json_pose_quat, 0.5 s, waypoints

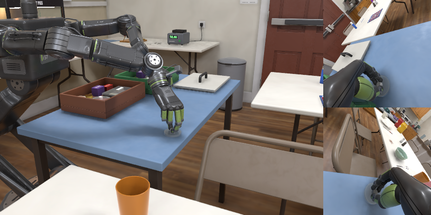R 702 -259 23, -1 -2 -100, 75 -66 1, 6, tips 15 36 124, 24 56 126, 6 58 125, -10 40 62, -21 39 56. L 579 121 23, 0 0 -100, -84 -54 0, 6, tips 15 -36 124, 23 -57 126, 5 -59 125, -10 -40 63, -21 -39 57. Base. Camera 888 -1142 417, -23 91 -34, 97 24 -1
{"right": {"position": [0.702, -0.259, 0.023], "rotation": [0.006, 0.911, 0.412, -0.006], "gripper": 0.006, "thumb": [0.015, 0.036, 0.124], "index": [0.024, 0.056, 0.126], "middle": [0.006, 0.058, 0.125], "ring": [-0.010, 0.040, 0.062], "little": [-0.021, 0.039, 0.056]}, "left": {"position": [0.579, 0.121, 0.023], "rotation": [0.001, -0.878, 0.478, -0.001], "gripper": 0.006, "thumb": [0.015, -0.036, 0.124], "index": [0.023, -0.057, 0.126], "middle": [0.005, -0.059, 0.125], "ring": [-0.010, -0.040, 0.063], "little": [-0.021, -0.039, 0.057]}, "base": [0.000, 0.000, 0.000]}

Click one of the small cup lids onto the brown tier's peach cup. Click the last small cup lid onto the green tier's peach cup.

{"right": {"position": [0.660, -0.251, 0.088], "rotation": [0.007, 0.873, 0.488, -0.006], "gripper": 0.000, "thumb": [0.017, 0.056, 0.117], "index": [0.022, 0.046, 0.122], "middle": [0.005, 0.048, 0.120], "ring": [-0.010, 0.041, 0.058], "little": [-0.021, 0.040, 0.053]}, "left": {"position": [0.577, 0.121, 0.057], "gripper": 0.000, "thumb": [0.017, -0.054, 0.118], "index": [0.021, -0.046, 0.122], "middle": [0.005, -0.051, 0.121], "ring": [-0.010, -0.040, 0.059], "little": [-0.021, -0.039, 0.054]}}
